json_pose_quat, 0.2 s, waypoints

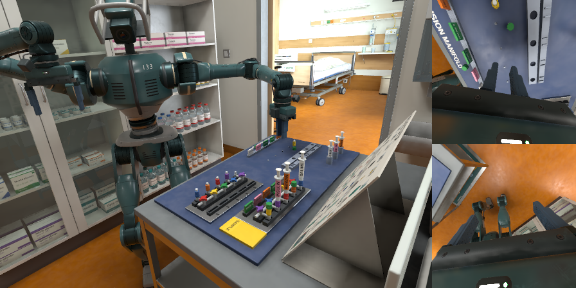R 361 -208 313, 0 0 -100, 0 -100 0, 110. L 310 550 99, 0 0 -100, 99 17 0, 24. Base. Camera 1207 87 465, -91 19 -37, 23 97 -7
{"right": {"position": [0.361, -0.208, 0.313], "rotation": [0.000, -1.000, 0.000, 0.000], "gripper": 0.110}, "left": {"position": [0.310, 0.550, 0.099], "rotation": [0.001, 0.644, 0.765, -0.001], "gripper": 0.024}, "base": [0.000, 0.000, 0.000]}

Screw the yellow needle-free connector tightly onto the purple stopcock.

{"right": {"position": [0.361, -0.208, 0.312]}, "left": {"position": [0.283, 0.594, 0.093], "rotation": [-0.001, 0.513, 0.858, 0.000]}}
